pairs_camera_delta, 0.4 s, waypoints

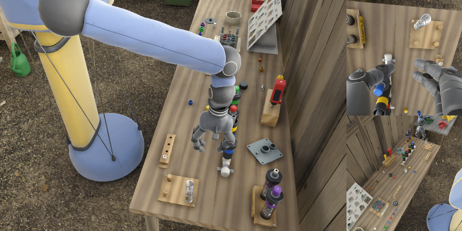R 137 112 1059, -3 70 72, -98 -16 12, 41, tips 0 -32 176, 15 31 178, -15 31 178. Base. Camera 1019, 0 -71 -70

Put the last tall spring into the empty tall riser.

position x=-73 y=+101 z=-48 rotation rx=-1.0 ry=+0.2 rz=-0.4 thumb thumb_x=+0 thumb_y=+0 thumb_z=+0 index index_x=+0 index_y=+0 index_z=+0 middle middle_x=+0 middle_y=+1 middle_z=+0 | base forward=+0 left=+0 turn_left=+0.0
